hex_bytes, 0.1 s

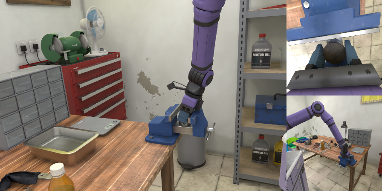R 140 383 925, -34 93 15, 40 -1 91, 48. Camera 480, -2 29 96, 100 8 0

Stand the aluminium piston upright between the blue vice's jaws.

801805802800800800431
